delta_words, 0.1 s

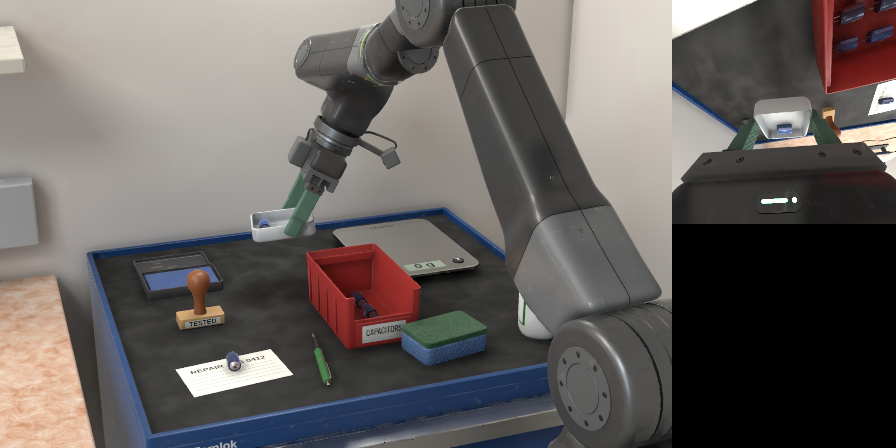R -69 518 1422, -46 89 -5, 11 0 -99, 69. Camera 1492, 0 35 94, 100 1 0

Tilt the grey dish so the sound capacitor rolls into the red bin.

R right 33 up 24 near 26 tipaway 1 ccw 6 tipright 7 close 5
